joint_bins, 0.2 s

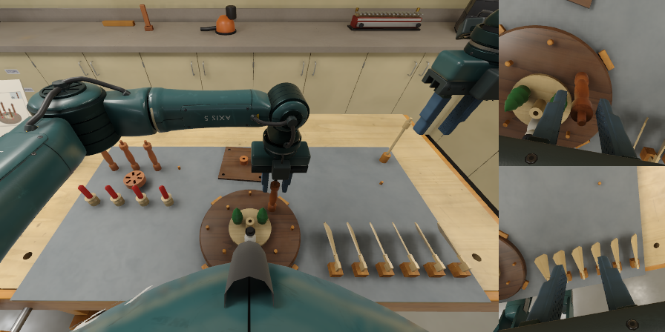R joints 116 66 -98 104 -76 102 -140, 420 -334 291, 0 0 -100, -1 -100 0, 36. L joints 86 5 -92 89 -94 88 -96, 411 -60 128, 0 0 -100, 0 -100 0, 34. Torso joints 474. Base. Head 0 47. Camera 109 0 522, 68 0 -73, 0 -100 0

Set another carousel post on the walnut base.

128 128 128 128 128 128 128 84 132 128 131 129 132 132 129 80 128 128 128 128 128 128
